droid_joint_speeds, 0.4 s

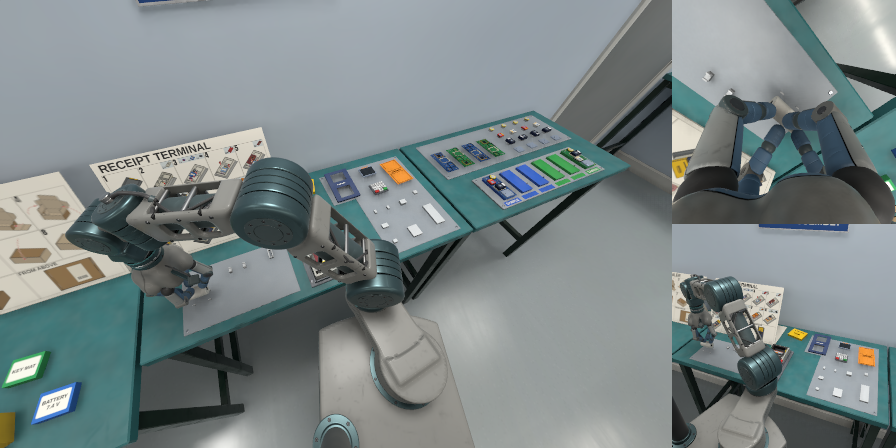R joints -24 -60 29 81 0 70 -25, 254 509 72, 0 0 -100, -33 94 0, 36, tips 0 -28 157, 10 0 151, 0 28 158, -11 0 151. Torso joints 476. Base. Camera 13 159 636, 59 -4 -81, -6 -100 0

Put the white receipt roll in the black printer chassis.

[0.29, -0.09, -0.35, 0.26, 0.00, 0.10, -0.20, 0.87, 0.000, 0.000, 0.000, 0.000, 0.000, 0.000, 0.000, 0.000, 0.000, 0.000, 0.000, 0.000, 0.000, 0.000, 0.000, 0.000]
